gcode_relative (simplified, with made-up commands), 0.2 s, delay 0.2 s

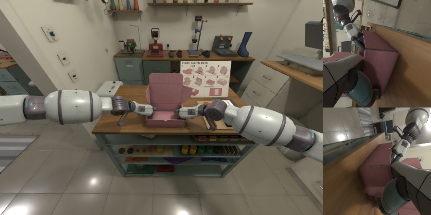R 775 -143 850, 73 7 -68, -4 100 6, 3, tips 21 48 152, 35 70 154, 7 72 151. L 800 92 849, 72 -7 -69, 6 100 -4, 3, tips 20 -49 150, 29 -73 153, 5 -73 154. Base. Head 0 40. Camera 232 0 1363, 77 0 -64, 0 -100 0

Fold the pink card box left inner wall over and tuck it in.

T1 G91 G1 X-0.2 Y-0.1 Z0.5 A0.0 B0.0 C0.0 S5.9
T1 M100 (thumb) -0.2 -1.1 0.0
T1 M100 (index) 0.0 1.0 0.2
T1 M100 (middle) 0.0 1.1 0.0
T2 G91 G1 X0.0 Y0.0 Z0.0 A0.0 B0.0 C0.0 S5.9
T2 M100 (index) 0.0 -1.1 0.0
T2 M100 (middle) 0.1 -1.1 0.1
